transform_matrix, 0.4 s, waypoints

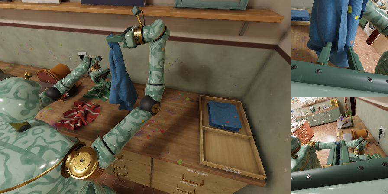R 504 -179 527, -8 98 -17, 100 8 0, 5. L 517 -127 264, -37 -88 -30, -92 38 0, 38. Base. Camera -17 -499 738, 70 22 -68, 29 -96 -1
right matrix: -0.009 0.997 -0.079 0.504 0.167 0.080 0.983 -0.179 0.986 -0.004 -0.167 0.527; gripper: 0.005
left matrix: -0.112 -0.923 -0.367 0.517 -0.276 0.384 -0.881 -0.127 0.955 0.003 -0.298 0.264; gripper: 0.038
base: 0.000 0.000 0.000

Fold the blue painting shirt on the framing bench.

right matrix: -0.010 0.997 -0.080 0.504 0.168 0.080 0.983 -0.178 0.986 -0.004 -0.168 0.527; gripper: 0.007
left matrix: -0.115 -0.927 -0.356 0.511 -0.281 0.374 -0.884 -0.142 0.953 -0.001 -0.304 0.258; gripper: 0.035
